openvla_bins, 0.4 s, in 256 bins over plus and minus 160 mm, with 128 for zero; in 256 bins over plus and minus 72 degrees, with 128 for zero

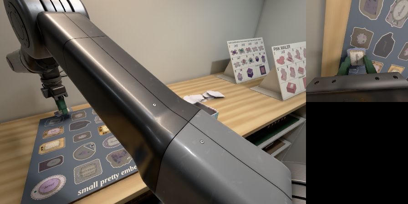R -401 33 653, 2 87 49, 75 31 -58, 38. Base. Camera 403, -1 -87 -49

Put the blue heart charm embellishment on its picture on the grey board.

97 157 127 128 164 148 81 128 128 128
